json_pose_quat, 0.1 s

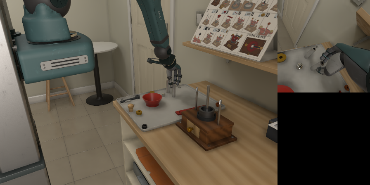R 640 233 79, 4 2 -100, 94 35 4, 27, tips 15 26 124, 24 68 125, 6 68 125. Base. Camera -37 -667 525, 42 81 -40, 88 -48 -4
{"arm": {"position": [0.640, 0.233, 0.079], "rotation": [0.011, 0.571, 0.821, 0.017], "gripper": 0.027, "thumb": [0.015, 0.026, 0.124], "index": [0.024, 0.068, 0.125], "middle": [0.006, 0.068, 0.125]}, "base": [0.000, 0.000, 0.000]}

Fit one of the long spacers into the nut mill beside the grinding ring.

{"arm": {"position": [0.640, 0.233, 0.077], "rotation": [0.012, 0.571, 0.821, 0.017], "index": [0.023, 0.068, 0.126], "middle": [0.007, 0.068, 0.126]}}
